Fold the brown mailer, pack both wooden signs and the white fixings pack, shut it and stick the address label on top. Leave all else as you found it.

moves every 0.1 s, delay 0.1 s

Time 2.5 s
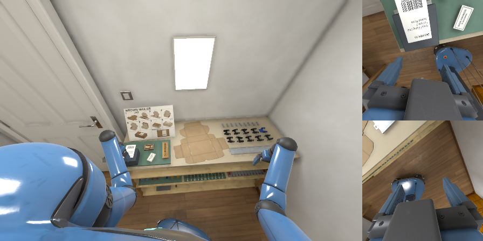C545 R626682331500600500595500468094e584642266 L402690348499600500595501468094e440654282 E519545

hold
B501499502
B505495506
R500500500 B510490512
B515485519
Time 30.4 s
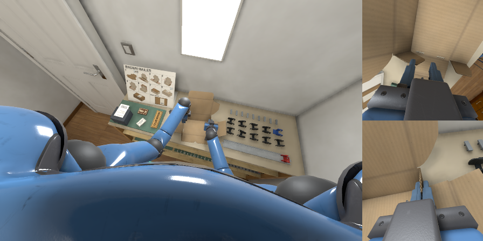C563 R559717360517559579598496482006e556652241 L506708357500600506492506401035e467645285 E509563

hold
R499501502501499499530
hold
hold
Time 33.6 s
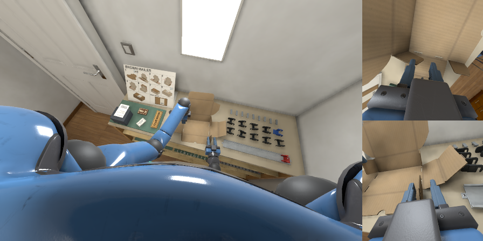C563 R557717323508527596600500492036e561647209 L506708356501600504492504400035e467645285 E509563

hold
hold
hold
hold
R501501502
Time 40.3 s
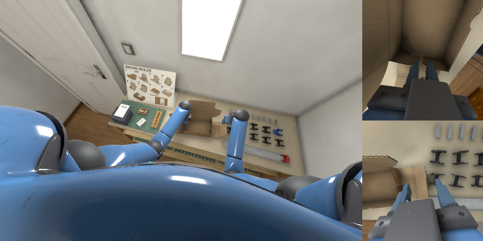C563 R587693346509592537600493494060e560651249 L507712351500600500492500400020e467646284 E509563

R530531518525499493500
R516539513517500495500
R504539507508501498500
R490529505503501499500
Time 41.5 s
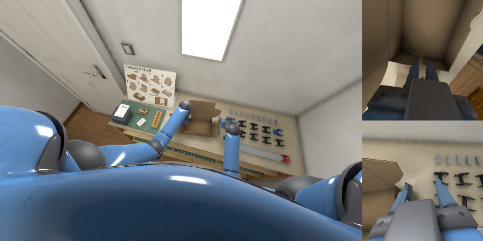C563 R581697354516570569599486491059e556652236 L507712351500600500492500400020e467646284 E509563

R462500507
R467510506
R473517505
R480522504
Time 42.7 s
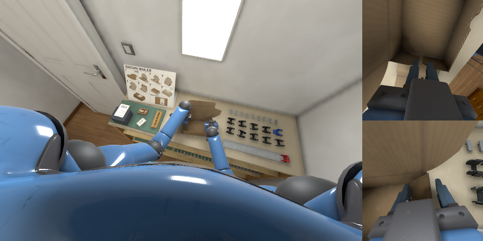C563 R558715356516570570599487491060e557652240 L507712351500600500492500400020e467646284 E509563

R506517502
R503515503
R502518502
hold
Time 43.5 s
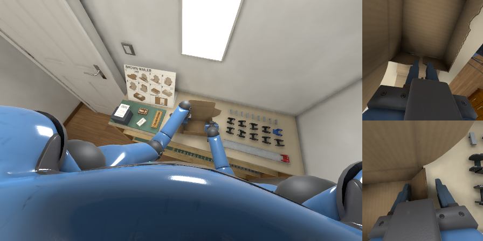C563 R560720357515572567599486492060e557652243 L507712352500600501492501400020e467646285 E509563

R503514504503500500460
R503513504504501500460
hold
hold
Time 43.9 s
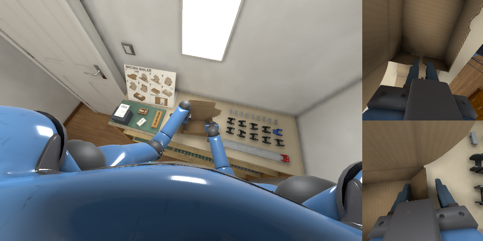C563 R560720357515573567599487493060e557652243 L507712352501600501492501400020e467646285 E509563

R505513504504502499460
R506512504504502499466
hold
hold
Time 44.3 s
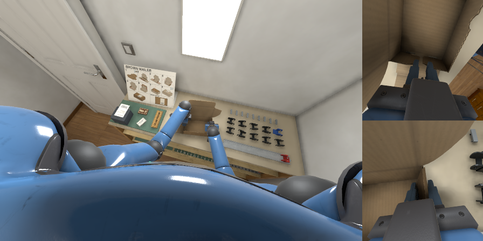C563 R560720356515574566599488491025e557652243 L507712352501600500492500400020e467646284 E509563

hold
R502513504505497496500 L499510503
R501514504 L497501502501497499500
R501515504 L494489501503493497500
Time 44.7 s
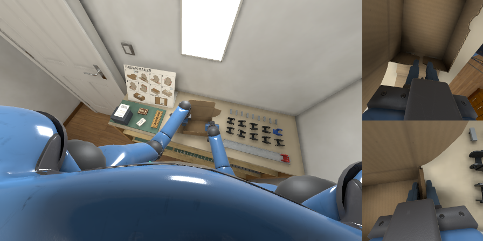C563 R560720357514574566599490490019e556652243 L507712352500600500492500400020e466646285 E509563

R502516503 L489473502506487495500
L483462504509481492500
L473469507513472489500
L463480512515465487500
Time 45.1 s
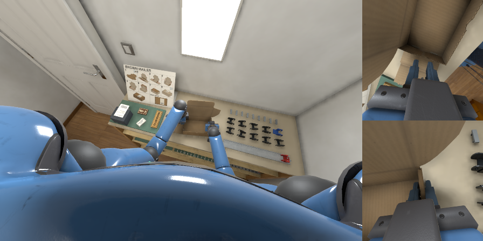C563 R560720357513573567599490492016e556652243 L502701351507599510511509401021e460649276 E509563

L458487515516463485500
L457489516517462485500
L459492516517462486500
L462497516517463486500
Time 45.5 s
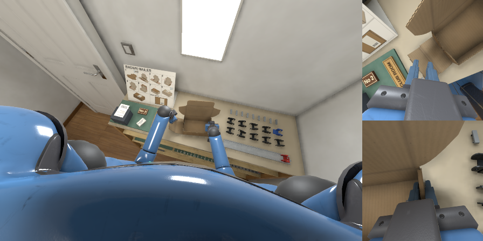C563 R559720357512573568599490493015e556652242 L485693355514590540563523426021e451652258 E509563

L471510518516464486500
L481523520515467487500
L491535517512475491500
L497540513508483494500
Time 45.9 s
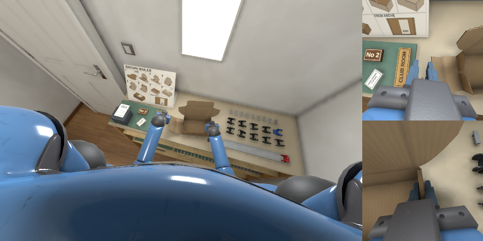C563 R559720357512573568599490493015e556652243 L472696361503575566595518475021e447652247 E509563

L501534508504491497500
L502525504
L502514502
L501506502
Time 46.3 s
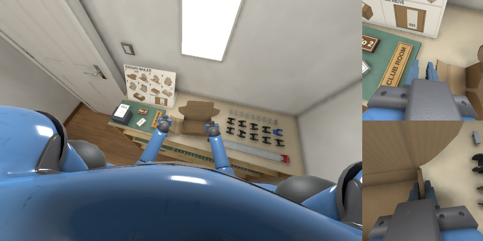C563 R559720357512573568599490493015e556652242 L471709363496569572599514492021e448652248 E509563

hold
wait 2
L500502504
L500503505
L500504506
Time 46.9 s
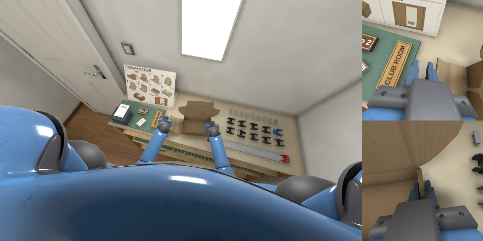C563 R559720357512573568599490493015e556652242 L471710363496569572599514492021e448652249 E509563

L501503506
hold
hold
hold
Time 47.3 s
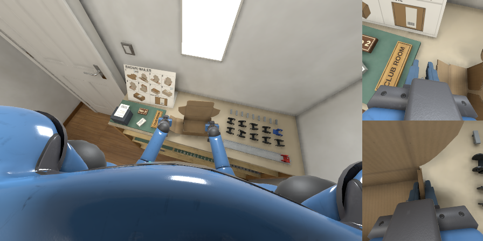C563 R559720357512573568599490493015e556652242 L472710364496569572599514492021e448652250 E509563

R505516501503501495510 L500503503499500500539
R505516501503501495505
L500502503
hold
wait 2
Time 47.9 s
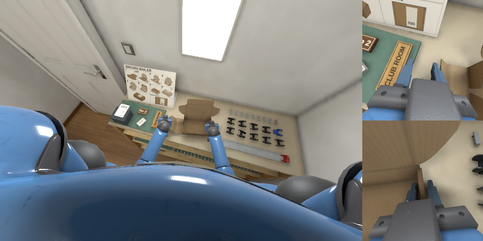C563 R560721357513573567599489493025e557652243 L471710364496570572599514492052e448652250 E509563

R504514500504502498500
hold
hold
hold
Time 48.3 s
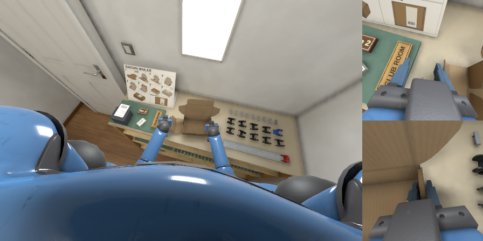C563 R560721357513573567599488494020e556652243 L471711364496570572599514492060e448652249 E509563

R505514500
R505515500
R505516500 L503502503
R505518500 L506501503
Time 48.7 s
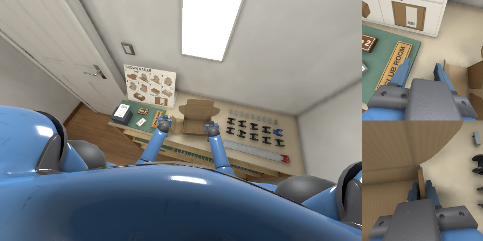C563 R560721357513573567599488494020e557652243 L472711364497570572599514492060e448652250 E509563

R505519500 L510496502
R505520499 L514487502
R505518499 L520479502
R506513499 L526474502
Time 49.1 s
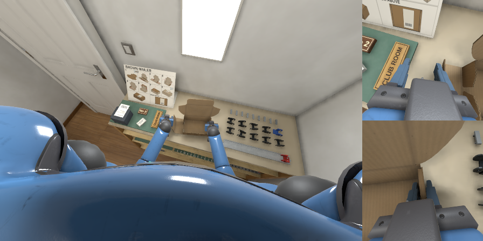C563 R559721357513573567599488494020e557652244 L475707364497570572599514492060e448652250 E509563

R506509500 L532475501
L537479499
R505509500 L540486498
L541495498
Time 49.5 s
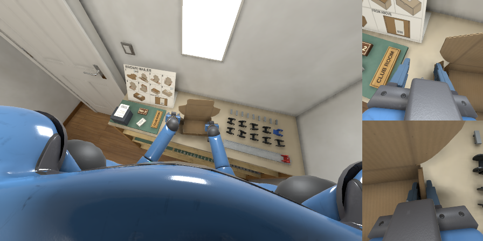C563 R560721356513574566599488494020e557652242 L488696362496570571599514492060e449652253 E509563

L538504499
L532513500
L525519500
L519523500
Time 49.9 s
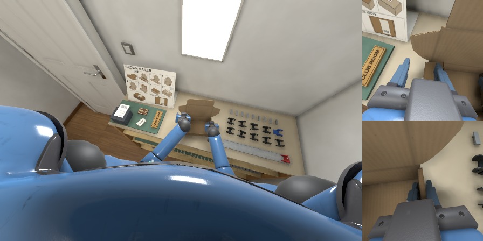C563 R560721356513573567599488494020e557652242 L504697361496570572599514492060e455652260 E509563

L513525500
L508525501
L504525501
L500524501
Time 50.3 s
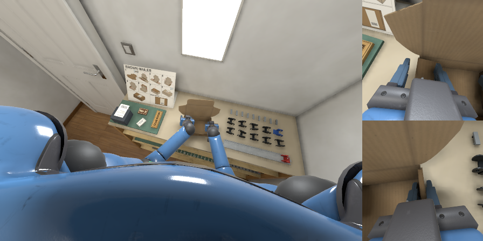C563 R560721356514573567599488493020e557652242 L510707361496569572599514492060e458651263 E509563

L495523502
L489524501
L490519503
L493516503
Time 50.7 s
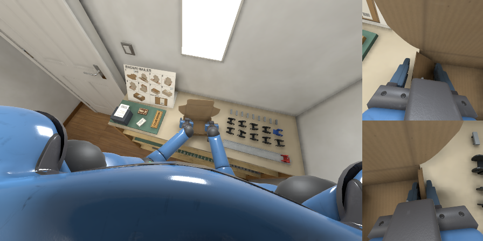C563 R560721356514573567599487493020e556652242 L509716361497570572599513492060e459651264 E509563

L497515502
L498516501
L498518501
hold
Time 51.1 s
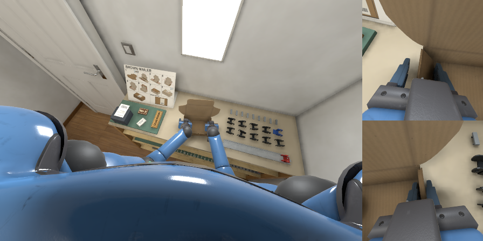C563 R560721357514572568599487493020e557652243 L507720362497570571599513491060e459651266 E509563

L497515502
hold
hold
hold
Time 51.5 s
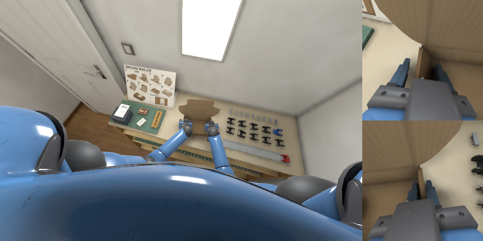C563 R560721357514572568599487493020e557652243 L508721361497573569599513490060e460651266 E509563

L495510503504499500460
L496510503504499500460
L496510503504500500460
L496510503504500500460
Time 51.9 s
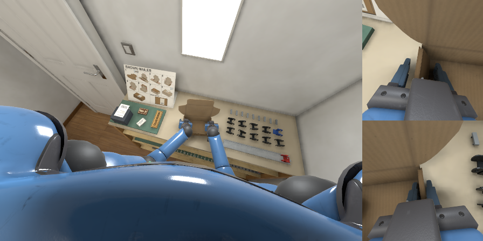C563 R560721357514572568599487493020e557652243 L508721361496572569599513491050e460651266 E509563

L496510503504499500464
L496511503
R501502504500500500500 L501502503500500501500
hold
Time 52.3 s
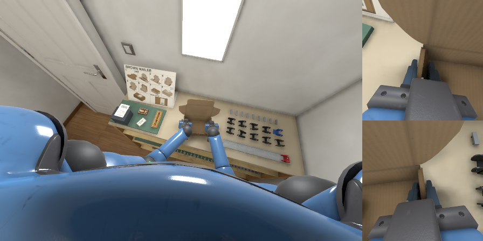C563 R560721357514573567599487493020e557652243 L508721362498573569599511491026e460651266 E509563

hold
hold
hold
R501507501505501498519 L501508500508500507505
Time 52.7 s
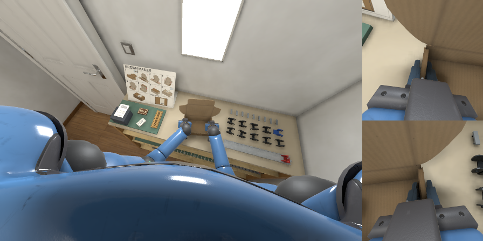C563 R560720356514574566599488493021e557652242 L507721361499575566599509491015e459651264 E509563

R502511499508502497500 L500514499511501509500
R502513498 L500516498
R502515497 L500518497
L500520497506498505500
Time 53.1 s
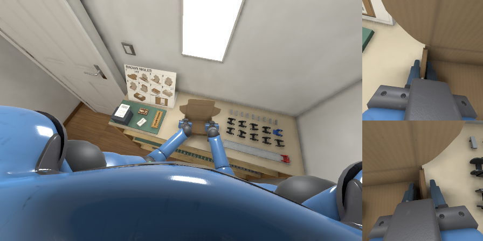C563 R561720358515570570599486493040e557652243 L508721363498571570599513489017e461651266 E509563

R504514498503502499500 L499521498
R504512498 L499523497
R504510498 L499522497
R504505498 L500511496
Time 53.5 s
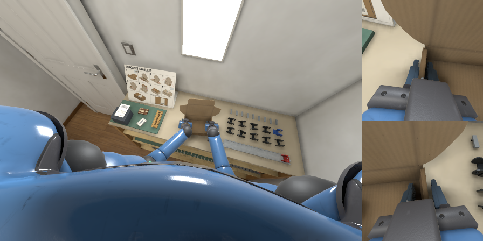C563 R560720358514571569599487494040e557652244 L508721363498570572599513490020e461651267 E509563

R505500498 L500500496
R504498498 L500497497
R503499500
hold
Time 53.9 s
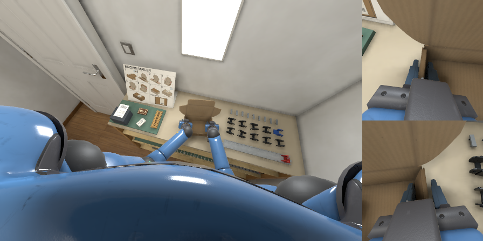C563 R560719355515571569599486492040e556652239 L507720360496571570598516490021e459651263 E509563

hold
hold
hold
hold
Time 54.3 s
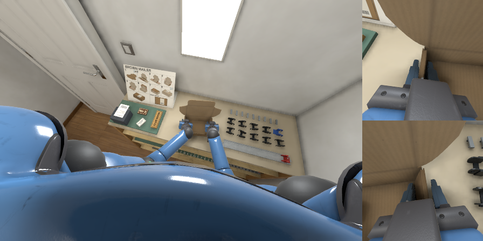C563 R560719356516569570599486492040e557652239 L508719360495569572598517491020e459651264 E509563

R500490496 L499491495502500501540
R500476491 L499478490502500500540
R499462487 L500464485502500500540
R500456484501498499500 L497458481500500500540
